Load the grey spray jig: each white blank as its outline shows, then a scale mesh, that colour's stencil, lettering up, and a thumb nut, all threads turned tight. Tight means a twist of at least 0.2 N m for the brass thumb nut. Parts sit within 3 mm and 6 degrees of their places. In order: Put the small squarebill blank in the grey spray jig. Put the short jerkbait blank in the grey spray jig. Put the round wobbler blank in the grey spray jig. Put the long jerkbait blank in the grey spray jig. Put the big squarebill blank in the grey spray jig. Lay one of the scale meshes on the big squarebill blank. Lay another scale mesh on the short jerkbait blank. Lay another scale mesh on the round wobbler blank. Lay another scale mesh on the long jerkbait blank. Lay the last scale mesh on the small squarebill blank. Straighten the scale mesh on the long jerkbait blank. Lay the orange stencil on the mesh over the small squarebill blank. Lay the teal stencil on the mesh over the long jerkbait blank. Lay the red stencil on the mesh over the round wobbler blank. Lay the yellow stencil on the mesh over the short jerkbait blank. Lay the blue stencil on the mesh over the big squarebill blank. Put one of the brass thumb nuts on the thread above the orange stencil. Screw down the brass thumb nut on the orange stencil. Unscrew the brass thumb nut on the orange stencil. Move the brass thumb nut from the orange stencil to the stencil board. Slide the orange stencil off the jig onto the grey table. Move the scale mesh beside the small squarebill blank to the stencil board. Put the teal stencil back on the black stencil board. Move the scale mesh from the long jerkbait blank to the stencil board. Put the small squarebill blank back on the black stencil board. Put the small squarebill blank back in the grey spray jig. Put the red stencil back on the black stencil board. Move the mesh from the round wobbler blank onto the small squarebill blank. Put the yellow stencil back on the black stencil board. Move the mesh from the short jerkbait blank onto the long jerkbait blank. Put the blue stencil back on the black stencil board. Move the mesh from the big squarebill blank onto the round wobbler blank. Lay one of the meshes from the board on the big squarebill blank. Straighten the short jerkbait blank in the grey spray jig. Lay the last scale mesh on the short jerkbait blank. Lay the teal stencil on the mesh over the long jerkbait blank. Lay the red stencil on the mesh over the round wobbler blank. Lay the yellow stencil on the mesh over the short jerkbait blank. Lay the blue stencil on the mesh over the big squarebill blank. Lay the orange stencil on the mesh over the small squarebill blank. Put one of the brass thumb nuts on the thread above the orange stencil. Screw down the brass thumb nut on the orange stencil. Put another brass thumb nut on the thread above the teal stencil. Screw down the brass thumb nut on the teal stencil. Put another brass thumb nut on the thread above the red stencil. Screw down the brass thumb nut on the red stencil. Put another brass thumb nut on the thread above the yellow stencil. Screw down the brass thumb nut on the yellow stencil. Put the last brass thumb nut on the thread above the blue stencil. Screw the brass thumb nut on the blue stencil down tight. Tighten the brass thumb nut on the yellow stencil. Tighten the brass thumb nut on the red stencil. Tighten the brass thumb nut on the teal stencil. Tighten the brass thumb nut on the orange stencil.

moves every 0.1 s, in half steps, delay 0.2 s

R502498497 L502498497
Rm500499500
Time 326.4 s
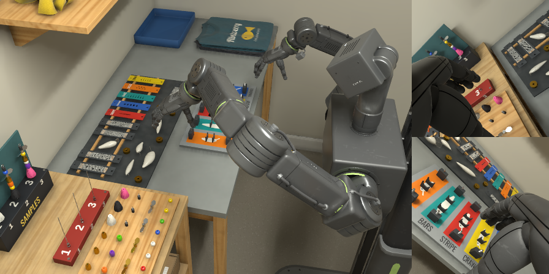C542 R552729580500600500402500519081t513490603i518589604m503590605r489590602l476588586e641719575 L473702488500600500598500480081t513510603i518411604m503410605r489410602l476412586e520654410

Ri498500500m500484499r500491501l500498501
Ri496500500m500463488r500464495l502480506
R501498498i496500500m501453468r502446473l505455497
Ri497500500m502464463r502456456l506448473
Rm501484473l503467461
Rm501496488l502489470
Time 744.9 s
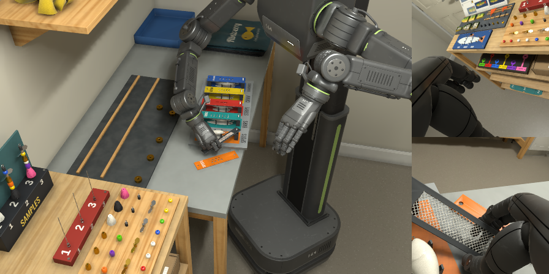C542 R501781549527593524548509413022t513522604i520557605m505555604r492534552l482533548e486712625 L546690456500600500578500563081t513510603i518411604m503410605r489410602l476412586e638665471

Rt500496500i500503500m500504500
Rt500489501i500509501m500510501r500500501l500500501
Rt499484501i500511501m500511501r500500502
Rt499483500i500509500m500509501l500500501
Rt499490499l500500501
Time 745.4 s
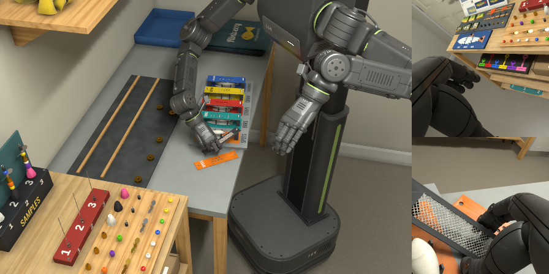C542 R501781549527593524549508413039t514514604i520565605m505565605r492534553l482533549e486712625 L546690456500600500578500563081t513510603i518411604m503410605r489410602l476412586e638665471

Rt499500500m500502500
Rt500504500
hold
Rr500500501
hold
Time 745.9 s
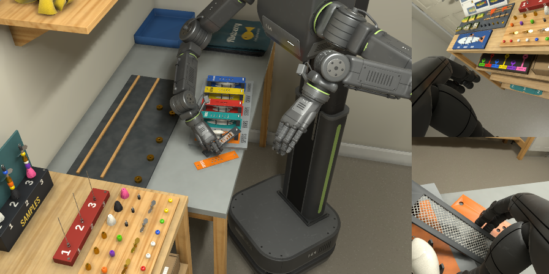C542 R501781549527593524548508413054t512505604i520572605m505572605r492534555l482533550e486712625 L546690456500600500578500563081t513510603i518411604m503410605r489410602l476412586e638665471

hold
R500492500
R498488499t500502500i500499500
R502484501492498497500m500499500
R509484504483498493500
R515486506474496491500
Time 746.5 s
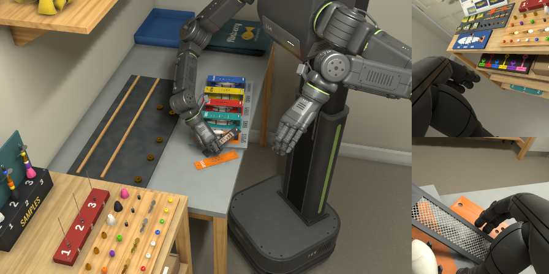C542 R501779548527593523549507413052t513507604i520571605m505572605r492534556l482533550e486712626 L546690456500600500578500563081t513510603i518411604m503410605r489410602l476412586e638665471

R517488507473496490500t500501500
R512498507480496493500i500499500m500499500
R511506505
R506510502m500499500
hold
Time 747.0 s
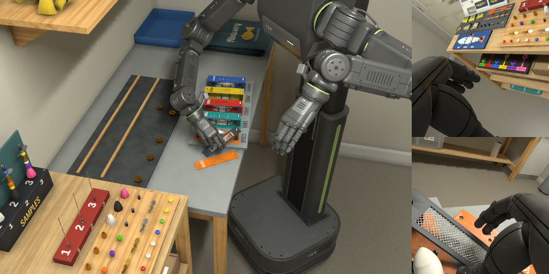C542 R504778549532594510551492414050t513508604i520571605m505571605r492534556l482533550e488714631 L546690456500600500578500563081t513510603i518411604m503410605r489410602l476412586e638665471

R503504502
hold
hold
hold
hold
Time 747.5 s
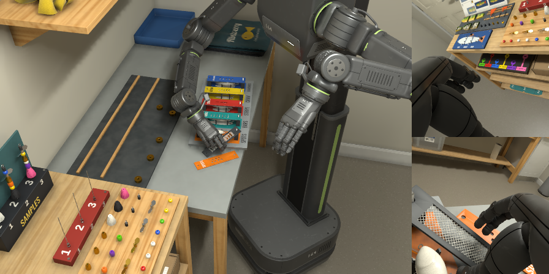C542 R505779549533594510551491414049t513508604i520570605m505570605r492534556l482533550e489714631 L546690456500600500578500563081t513510603i518411604m503410605r489410602l476412586e638665471

Rt500503500i500497500m500497500
R499498502501500498500t500505500i500495500m500495500
Rt500505500i500495500m500495500
Rt500505500i500495500m500495500
Rt500504500i500495500m500495500
Rt500504500i500495500m500495500
R503500502t500499500i500495500m500499500
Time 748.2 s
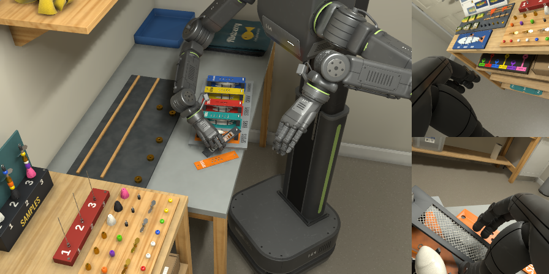C542 R504779549533594511551491414037t513514604i520563605m505564605r492534556l482533550e489714630 L546690456500600500578500563081t513510603i518411604m503410605r489410602l476412586e638665471

Rt500502500i500499500m500499499
Rt500508499i500498500m500497499r500500498l500500499
R500500503t501512498i499497499m500495498l501500498
Rr500500497
Rt501511499i499495499m500494499l501500498
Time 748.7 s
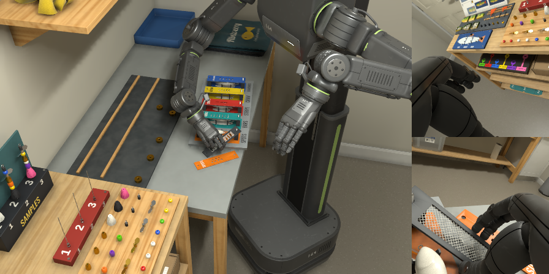C542 R505779549533594511551491414034t513515604i520562605m505562605r492534554l482533549e489714630 L546690456500600500578500563081t513510603i518411604m503410605r489410602l476412586e638665471

R500498503499500502500r500500498l500500498
R502496501496500505500t500507499i500497500m500497500r500500498l500500498
R502492501495500511500t500508499m500496499r500500498l500500498
R502486501492500514500t500510498i500497500m500493498r500500498l500500498
R500480503490500520500
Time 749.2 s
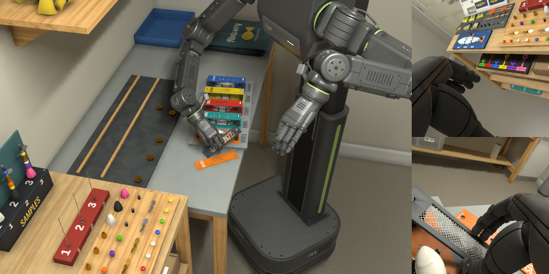C542 R504778549531595509551491415030t513518604i519559605m506561605r492534551l482533546e489714631 L546690456500600500578500563081t513510603i518411604m503410605r489410602l476412586e638665471

R502478504489500522500i500496499m499491497r499500498l500501498
R503476502488500526500
R503474502488500526500
R503474502488500526500t501510498r500501499l500501499
R503474502488500523500
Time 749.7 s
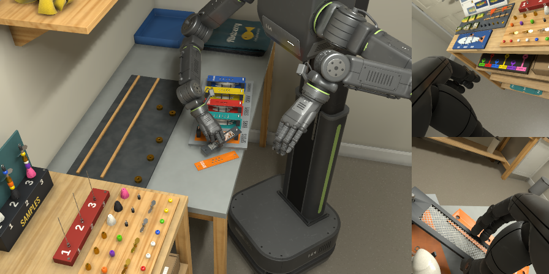C542 R504774548515599502553494415030t513518604i520559605m505561605r491533549l482534544e487712637 L546690456500600500578500563081t513510603i518411604m503410605r489410602l476412586e638665471

R503476502490500517500
R502480504
R502480504m500492498r500501499
R500480503
R500482503
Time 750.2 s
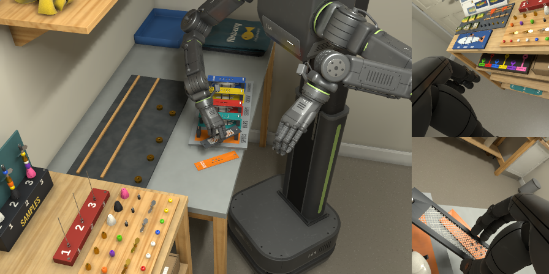C542 R504769548503600495553495416030t513518604i520559605m505561605r492535548l482535543e487710641 L546690456500600500578500563081t513510603i518411604m503410605r489410602l476412586e638665471

R502488501
hold
hold
R500498503
hold
R500496503
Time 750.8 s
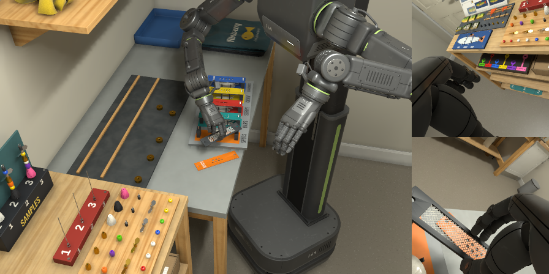C542 R504767548503600495553494416030t513518604i520559605m505561606r492535547l482535543e486710641 L546690456500600500578500563081t513510603i518411604m503410605r489410602l476412586e638665471

R500488503
R500478503
R494476505
R483478510499502502500
R458488524500506500500
R430494538500512500500
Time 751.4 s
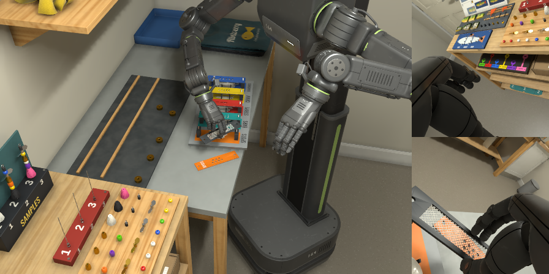C542 R503764549503600495553494415030t513518604i520559605m505561606r492535547l482535543e485708642 L546690456500600500578500563081t513510603i518411604m503410605r489410602l476412586e638665471

R403498551498520499500
R386498560496526499500e493462554
R377498566496530499500
R374498566494532501500
R375498565494536501500
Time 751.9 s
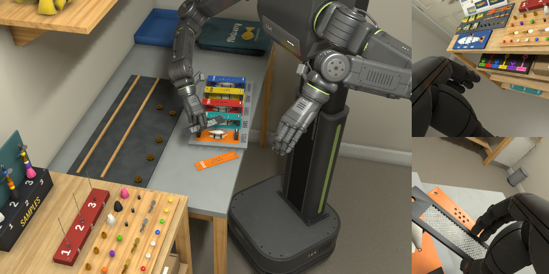C542 R483763559503600493540493409030t513518604i520559605m505561606r492535547l482535543e484702652 L546690456500600500578500563081t513510603i518411604m503410605r489410602l476412586e638665471

R377500563494538501500
R377498563494538501500t502510499m500491497r500501499
R378498564494538501500
R379498563494540501500
R378500564496540502500
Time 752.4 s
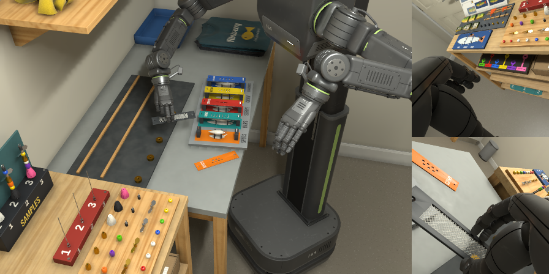C542 R456763571501599489514489402030t514517605i520559605m505560606r492536547l482535543e485698659 L546690456500600500578500563081t513510603i518411604m503410605r489410602l476412586e638665471

R378502564496538502500
R377504563496536502500t499507498i500496500m500497500
R377514563496534502500t498497501i500501501m500502502r500498509l500498507
R395518552498528503500t498499501i500498501m500499502
R436514533t499499502i500498501m500498502e489506472
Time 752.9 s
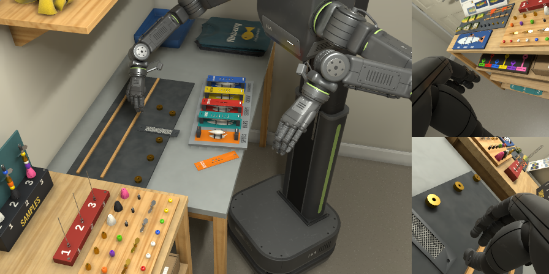C542 R428764585497599486487485402012t514528603i520554605m505552604r492535548l482534544e484698658 L546690456500600500578500563081t513510603i518411604m503410605r489410602l476412586e638665471

Rt499502501i500496501m500496501e492498487
Rt500504500i500495500m500495500
Rt500506500i500494500m500494500
Ri500493500m500494500
R502498501t500505500i500494500m500495500
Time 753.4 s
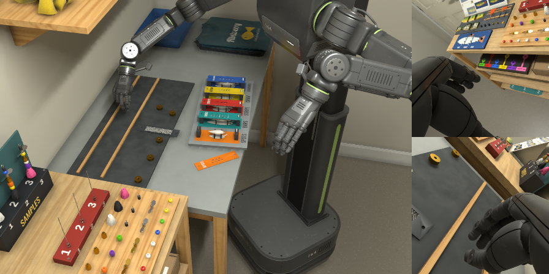C542 R420765589495599485480485403006t513530605i520549606m505547605r492534555l482533550e483699654 L546690456500600500578500563081t513510603i518411604m503410605r489410602l476412586e638665471

R502496501t500496500i500504500m500506500
R502484501t500489500i500513500m500513500
R504476501t500483500i500517500m500518500
R512476501t500482500i500518500m500519500
R528484499t500485499i500514499m500515499
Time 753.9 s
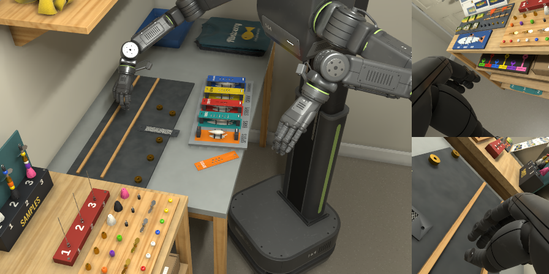C542 R420764589495599486480485403020t513524605i520556606m505555606r492534555l482533550e483698655 L546690456500600500578500563081t513510603i518411604m503410605r489410602l476412586e638665471

R560492497501500498500
R595498493502498497500t500496500m500503500
R629500490504498498500t500498500i500501500
R650502488505496496500
R662502485505496496500
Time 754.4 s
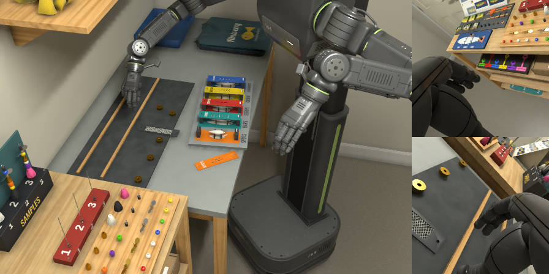C542 R434762588495599487480487403048t513509604i520570605m505570605r492534555l482533550e486694665 L546690456500600500578500563081t513510603i518411604m503410605r489410602l476412586e638665471

R665500485506494495500
R666500483508494496500
R668500484508494496500
R668500484508496496500
R665500485505496496500
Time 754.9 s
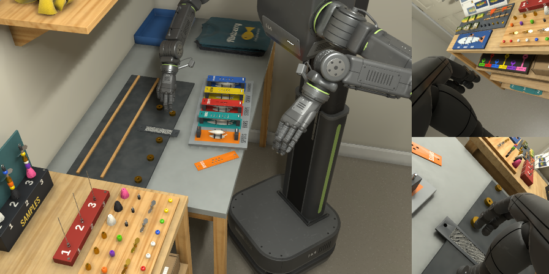C542 R469763585498600493484493402049t513509604i520570605m505569605r492534555l482533550e493690675 L546690456500600500578500563081t513510603i518411604m503410605r489410602l476412586e638665471

R659500486505498496500
R644500487504498498500
R616504491504498498500
R585510493
R550518497
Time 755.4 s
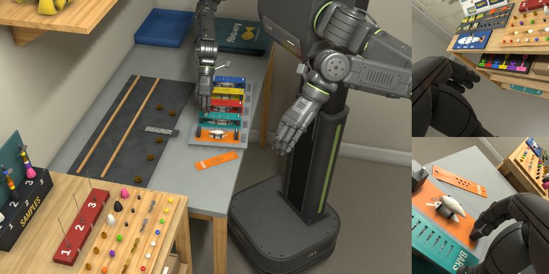C542 R501763582500600497485497401049t513509604i520570605m505569605r492534555l482533550e502698678 L546690456500600500578500563081t513510603i518411604m503410605r489410602l476412586e638665471

R523522499
R506518502
hold
hold
hold
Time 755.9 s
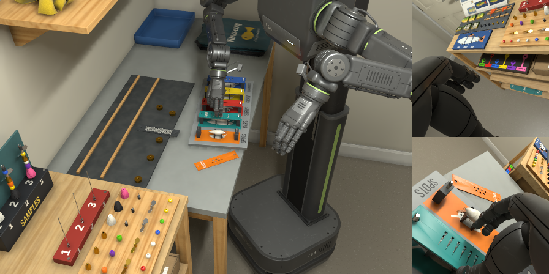C542 R507766582500600498486498401049t513509604i520570605m505569605r492534555l482533550e505701677 L546690456500600500578500563081t513510603i518411604m503410605r489410602l476412586e638665471

R502506501
R502514501502500501500
R502520501
R500524503
R500522503
R500520503
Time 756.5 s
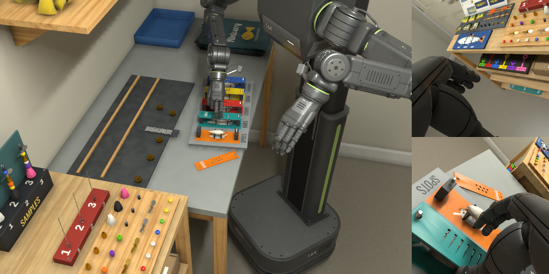C542 R507769582500600499486499401049t513509604i520570605m505569605r492534555l482533550e506703677 L546690456500600500578500563081t513510603i518411604m503410605r489410602l476412586e638665471

R502514501
R502510501t500504500i500497500m500497500
Rt500506500i500495500m500495500
R500502500500500497500i500495500m500495500
Rt500505500i500495500m500495500
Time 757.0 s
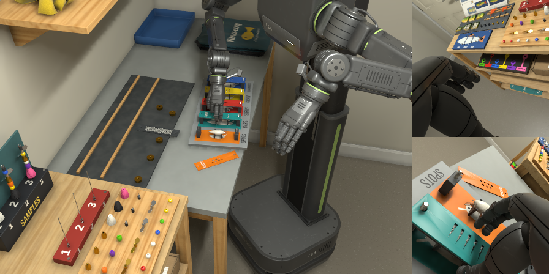C542 R507773582500600499486499401046t513510604i520568605m505568605r492534555l482533550e507704676 L546690456500600500578500563081t513510603i518411604m503410605r489410602l476412586e638665471

Rt500504500i500495500m500495500
R500498503t500499500i500495500m500495500
Ri500495500m500499500
Rt500504500i500499500m500498499
Rt500510499i500498499m500497499r500500498l501500498
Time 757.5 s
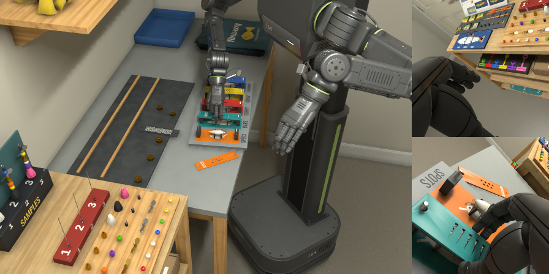C542 R507773582501600498486499401036t513513604i520561606m505561606r492534555l482533550e506704676 L546690456500600500578500563081t513510603i518411604m503410605r489410602l476412586e638665471

hold
Rt500509499i500496499m500496499r500500497
Rl500500498
Rr500500498
Rr500500498l500500498
R502496501
R502494501t501508499r500500498l500501498
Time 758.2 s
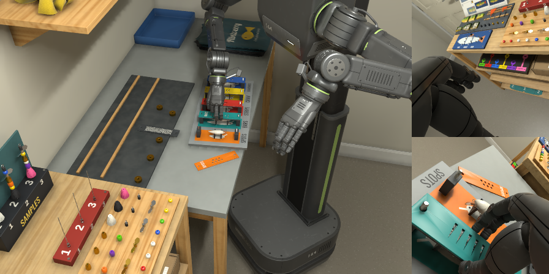C542 R507773582501600498486499401034t513515605i520561605m505562605r492534552l482533546e506704676 L546690456500600500578500563081t513510603i518411604m503410605r489410602l476412586e638665471

R502494501
R502494501
Rr500501499l500501499
hold
hold
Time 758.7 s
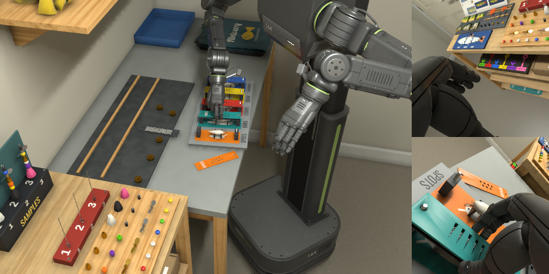C542 R507772582501600498486499401034t513515605i520561605m505561605r492534550l482534544e506704676 L546690456500600500578500563081t513510603i518411604m503410605r489410602l476412586e638665471

R500498503
R500496503i499496500r499501499
R500492503
R502490501
R502488501
R502486501
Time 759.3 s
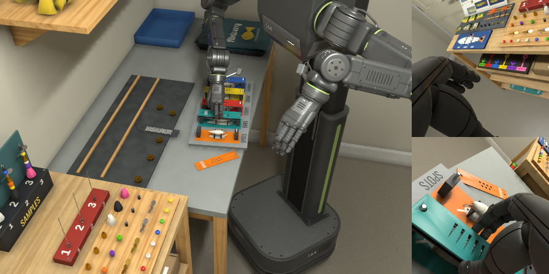C542 R507771582501600498486499401034t513515605i520561606m505561605r491536548l482535544e506703676 L546690456500600500578500563081t513510603i518411604m503410605r489410602l476412586e638665471

R502484501
R502486501
R502490501
hold
hold
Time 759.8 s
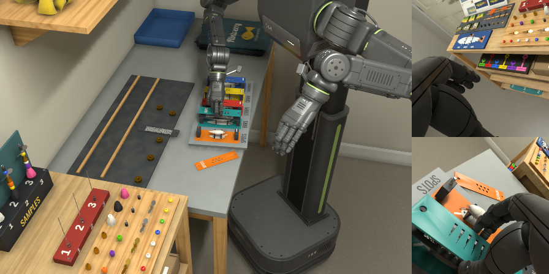C542 R507768582501600498486499401034t513515605i520561606m505561605r491536548l482535544e505702677 L546690456500600500578500563081t513510603i518411604m503410605r489410602l476412586e638665471

hold
R500486503t501510499i500495499m500495499
R498474503t501513498i499494499m500494499r500500499
R488472503m500494498l500500499
R469476505t501514497i499493498m500493498r500501499
R435486507500502500500
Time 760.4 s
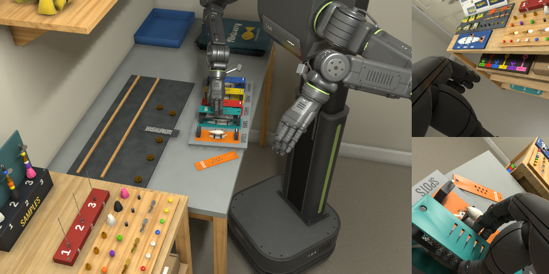C542 R507765582501600499486499401034t513515605i520561606m506561606r491536548l482535544e504700677 L546690456500600500578500563081t513510603i518411604m503410605r489410602l476412586e638665471

R402492512
R369498516500504500500
R351498517498506499500
R340498519498508499500
R337496519
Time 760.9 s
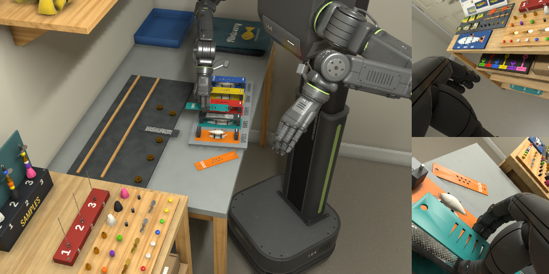C542 R489763584501600499485499401034t513515604i520561605m506561605r491536547l481535543e496693677 L546690456500600500578500563081t513510603i518411604m503410605r489410602l476412586e638665471

R337496519499508502500
R338496518499508502500
R338498518500508500500
R341502517498508499500
R341514517
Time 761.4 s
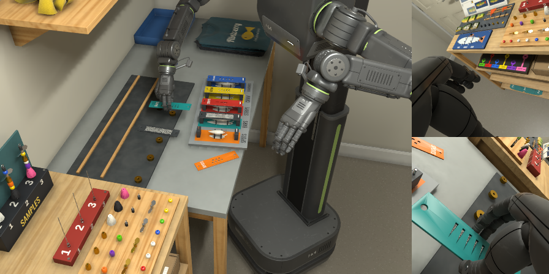C542 R453763587502600498479499402034t513515604i520561605m506561605r491536547l481535543e488691669 L546690456500600500578500563081t513510603i518411604m503410605r489410602l476412586e638665471

R348528518499506502500
R373548514
R407564509500504500500
R449564505
R482556501
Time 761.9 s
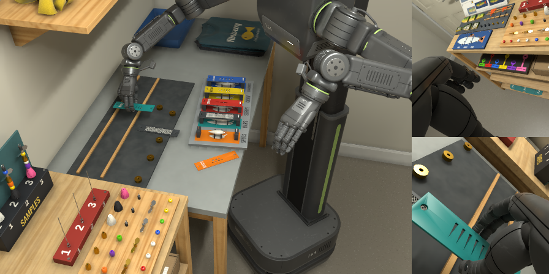C542 R421769590502600497475498403034t513515604i520561605m506561605r491536547l481535543e481699649 L546690456500600500578500563081t513510603i518411604m503410605r489410602l476412586e638665471

R499542502
R504530501
R504522501
R503516500
R502510501
